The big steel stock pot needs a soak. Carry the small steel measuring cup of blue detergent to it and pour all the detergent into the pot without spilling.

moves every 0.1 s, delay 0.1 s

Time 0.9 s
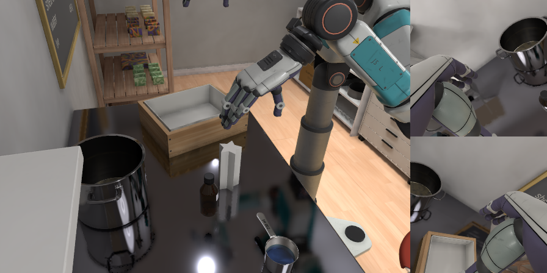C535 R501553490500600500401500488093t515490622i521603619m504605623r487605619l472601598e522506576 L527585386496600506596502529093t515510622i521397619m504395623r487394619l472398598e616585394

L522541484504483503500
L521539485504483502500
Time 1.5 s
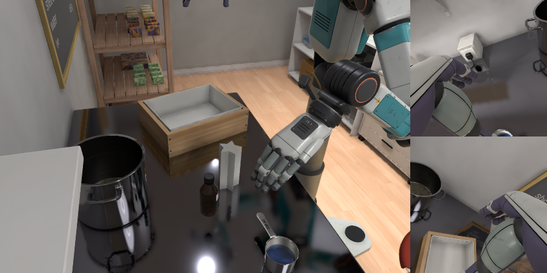C535 R501553490500600500401500488093t515490622i521603619m504605623r487605619l472601598e522506576 L541612376485598512577504564093t515510622i521397619m504395623r487394619l472398598e631606414

L520542486504483503500
L520544486504484503500
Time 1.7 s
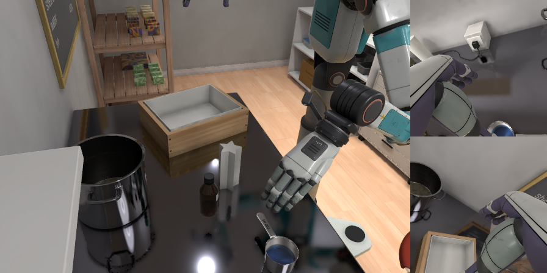C535 R501553490500600500401500488093t515490622i521603619m504605623r487605619l472601598e522506576 L545621373481597514568503573093t515510622i521397619m504395623r487394619l472398598e634610421

L519545487504486502500
L517546487503487502500
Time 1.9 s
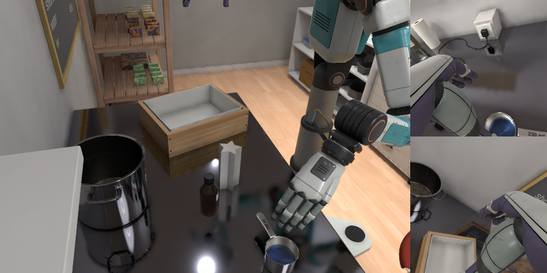C535 R501553490500600500401500488093t515490622i521603619m504605623r487605619l472601598e522506576 L549631370477596515559502581093t515510622i521397619m504395623r487394619l472398598e636614429

L514544489502490502500
L510540493502493501500
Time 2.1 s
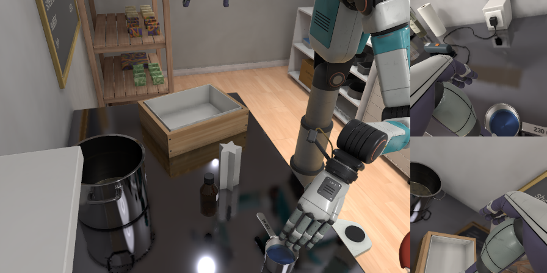C535 R501553490500600500401500488093t515490622i521603619m504605623r487605619l472601598e522506576 L553642367474595515551501586093t515510622i521397619m504395623r487394619l472398598e637616434

L506531496
L501521499
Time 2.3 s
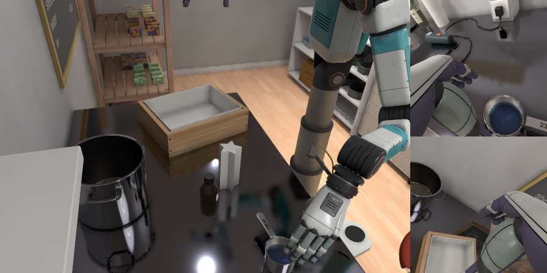C535 R501553490500600500401500488093t515490622i521603619m504605623r487605619l472601598e522506576 L555650366473595515548499588093t515510622i521397619m504395623r487394619l472398598e636618438

L499511501
hold
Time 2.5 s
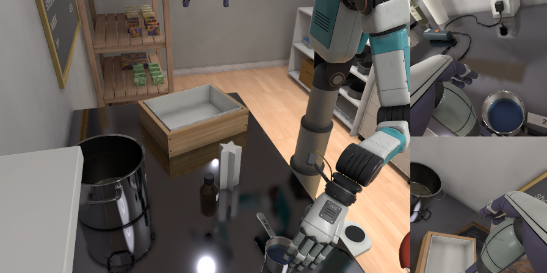C535 R501553490500600500401500488093t515490622i521603619m504605623r487605619l472601598e522506576 L555654366473595515548499588093t515510622i521397619m504395623r487394619l472398598e636618439

L500500500
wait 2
L499502501
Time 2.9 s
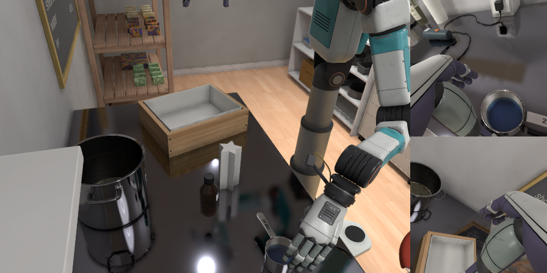C535 R501553490500600500401500488093t515490622i521603619m504605623r487605619l472601598e522506576 L555655366473595515548500588093t515510622i521397619m504395623r487394619l472398598e636619440

L497508502
L494518503
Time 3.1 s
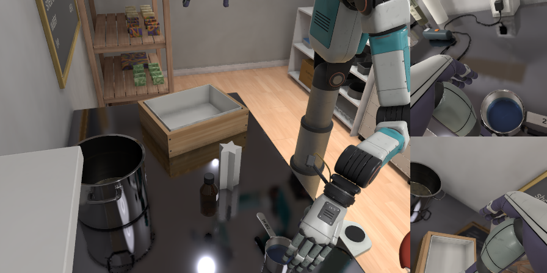C535 R501553490500600500401500488093t515490622i521603619m504605623r487605619l472601598e522506576 L554655366473595515548500588093t515510622i521397619m504395623r487394619l472398598e636619440

L490527505
L489530506
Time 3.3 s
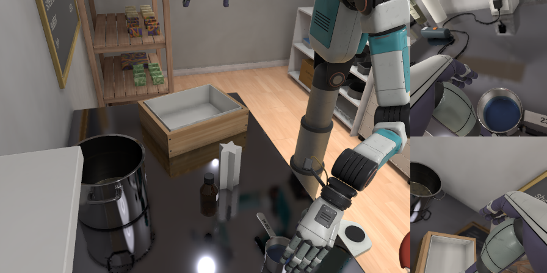C535 R501553490500600500401500488093t515490622i521603619m504605623r487605619l472601598e522506576 L553659367473595515548500588093t515510622i521397619m504395623r487394619l472398598e634619441

L492528506
L494523505t500496500i500503501m500504500r500504500l500502501
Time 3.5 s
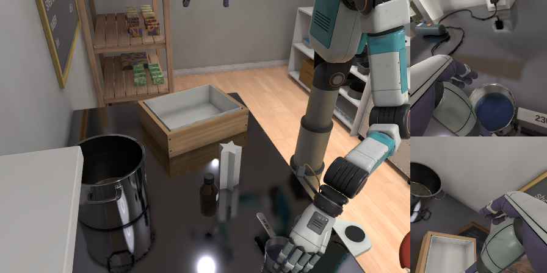C535 R501553490500600500401500488093t515490622i521603619m504605623r487605619l472601598e522506576 L550666368473595515548500588093t515510622i521397619m504395623r487394619l472398598e632621442

L496516503t500494501m500502500
L497509501t500484502i500507502m500505501l500502501
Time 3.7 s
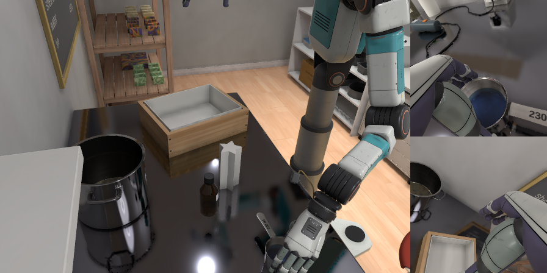C535 R501553490500600500401500488093t515490622i521603619m504605623r487605619l472601598e522506576 L549671369473595515548500588093t515509622i521397619m504396623r487395620l472399599e630621443

Lt500499500i500501501m500501500
Lt500493501i500503501m500503500r500502500l500503501
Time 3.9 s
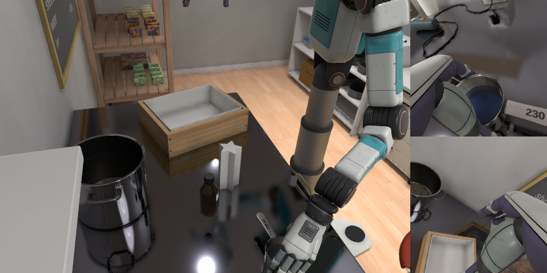C535 R501553490500600500401500488093t515490622i521603619m504605623r487605619l472601598e522506576 L548674369473595515548500588090t515504623i521400620m504398623r488398619l472400599e629622443

L501500501t500489500i500506501m500504500r500504500l500503502
Lt501475500i499512503m500507501
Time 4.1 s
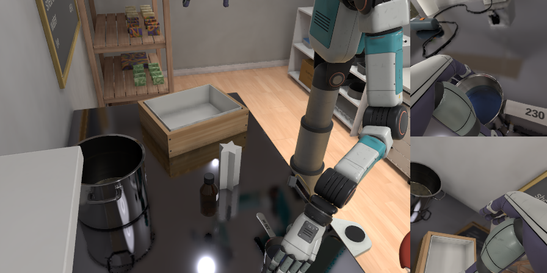C535 R501553490500600500401500488093t515490622i521603619m504605623r487605619l472601598e522506576 L548674369473595515548500588086t515501623i521400620m504400623r488399619l472402600e629622443

Lt501473499i499514503m500507501
Lt501474498i499517503m500509500r500502500l500501501
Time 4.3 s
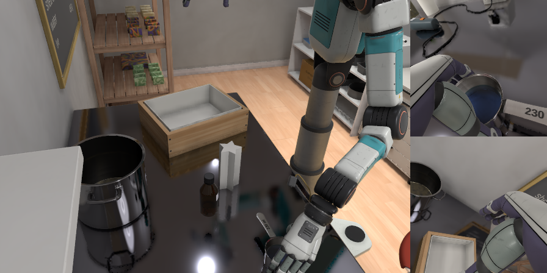C535 R501553490500600500401500488093t515490622i521603619m504605623r487605619l472601598e522506576 L548674369473595515548500588079t515496623i521402621m504403623r488402619l472403601e629622443

Lt501475497i499521503m500507499r500505500l500504502
hold
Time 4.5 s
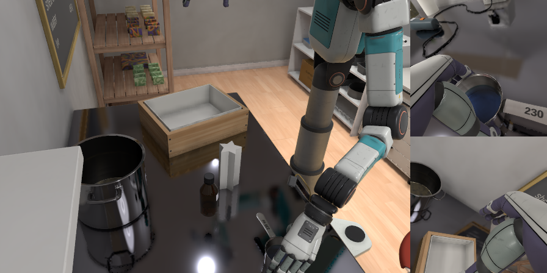C535 R501553490500600500401500488093t515490622i521603619m504605623r487605619l472601598e522506576 L548674369473595515548500588076t515495623i521401620m504407624r488403619l472404601e629622443

hold
L500495500
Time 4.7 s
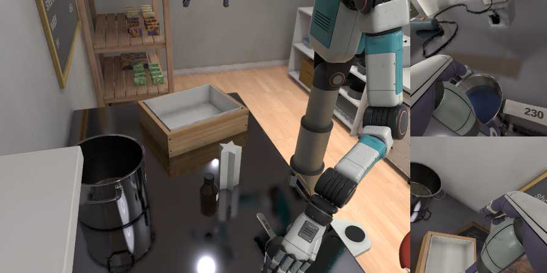C535 R501553490500600500401500488093t515490622i521603619m504605623r487605619l472601598e522506576 L548674369473595515548500588073t515496623i521404621m504411623r488406619l472407603e629622443

L499488500t502473497i499515502m500501500
L497478501
